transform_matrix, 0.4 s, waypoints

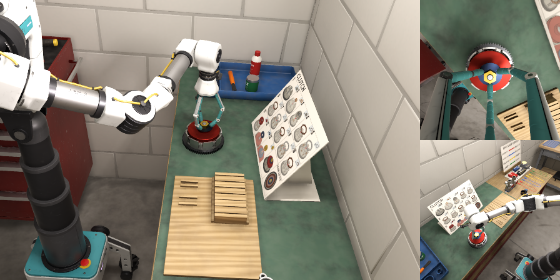R 541 229 85, 0 0 -100, 48 -88 1, 37, tips 0 -24 199, 22 13 199, -22 13 200. Base. Camera 531 -932 977, 2 77 -64, 100 2 7
matrix: 0.876 0.482 0.004 0.541 0.482 -0.876 -0.004 0.229 0.001 0.005 -1.000 0.085; gripper: 0.037; thumb: 0.000 -0.024 0.199; index: 0.022 0.013 0.199; middle: -0.022 0.013 0.200
base: 0.000 0.000 0.000

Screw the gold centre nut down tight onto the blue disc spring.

matrix: 0.115 0.993 -0.001 0.541 0.993 -0.115 0.001 0.229 0.001 -0.001 -1.000 0.085; gripper: 0.039; thumb: 0.000 -0.026 0.200; index: 0.023 0.013 0.199; middle: -0.022 0.013 0.199
